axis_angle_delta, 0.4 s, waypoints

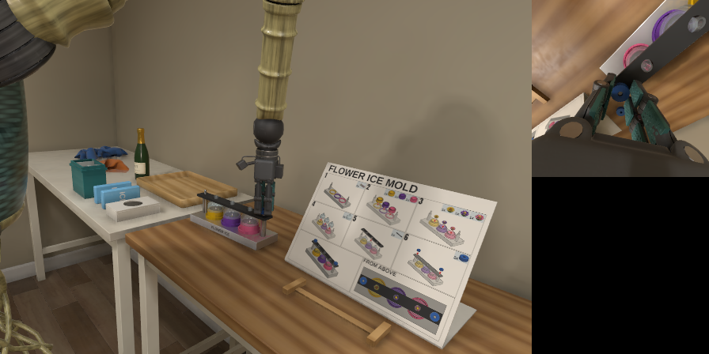R 669 -336 122, 1 0 -100, 95 30 1, 27. Base. Camera -172 -769 451, 86 44 -25, 47 -88 6

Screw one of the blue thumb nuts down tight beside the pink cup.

position: -0.1 0.0 -0.1; rotation: 0.00 0.00 -1.00 44.3; gripper: 1.7
base: 0.0 0.0 0.0
